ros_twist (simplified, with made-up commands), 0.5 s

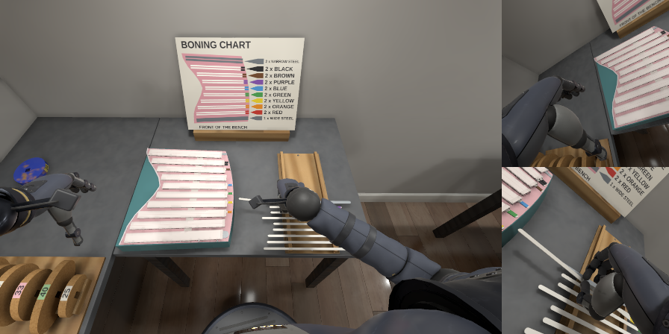R 436 -181 819, 0 2 -100, 98 -21 0, 0, tips 17 37 106, 19 53 108, 6 43 70, -10 41 62, -22 40 56. L 401 269 1034, 0 0 -100, -100 0 0, 96, tips 15 12 123, 21 -106 124, 4 -106 125, -13 -107 122, -28 -104 102. Base. Head -13 53. Camera 122 -16 1468, 58 -13 -80, -22 -98 0

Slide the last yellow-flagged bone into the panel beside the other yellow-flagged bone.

right_twist: {linear: {x: 0.008, y: 0.024, z: -0.003}, angular: {x: -0.11, y: -0.18, z: 0.24}}
right_gripper: {position: 0.000}
right_thumb: {thumb_x: 0.000, thumb_y: 0.000, thumb_z: 0.000}
right_index: {index_x: 0.000, index_y: 0.000, index_z: 0.000}
right_middle: {middle_x: 0.000, middle_y: 0.000, middle_z: 0.000}
right_ring: {ring_x: 0.000, ring_y: 0.000, ring_z: 0.000}
right_little: {little_x: 0.000, little_y: 0.000, little_z: 0.000}
left_twist: {linear: {x: 0.000, y: 0.000, z: 0.000}, angular: {x: 0.00, y: 0.00, z: 0.00}}
left_gripper: {position: 0.096}
left_thumb: {thumb_x: 0.000, thumb_y: 0.000, thumb_z: 0.000}
left_index: {index_x: 0.000, index_y: 0.000, index_z: 0.000}
left_middle: {middle_x: 0.000, middle_y: 0.000, middle_z: 0.000}
left_ring: {ring_x: 0.000, ring_y: 0.000, ring_z: 0.000}
left_little: {little_x: 0.000, little_y: 0.000, little_z: 0.000}
cmd_vel: {linear: {x: 0.000, y: 0.000}, angular: {z: 0.000}}
head: {pan: 0.00, tilt: 0.00}
